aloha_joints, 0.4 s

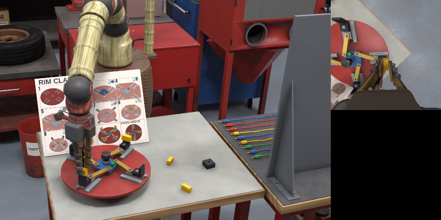R joints 25 51 16 50 0 64 -67, 747 -336 146, 0 0 -100, 66 -75 0, 14. Torso joints 312. Base. Camera 2006 -618 1041, -81 36 -47, 39 92 4
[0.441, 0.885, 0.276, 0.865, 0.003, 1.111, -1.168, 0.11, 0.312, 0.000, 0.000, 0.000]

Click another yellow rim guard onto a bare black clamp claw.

[0.438, 0.885, 0.276, 0.866, 0.003, 1.109, -1.166, 0.05, 0.312, 0.000, 0.000, 0.000]
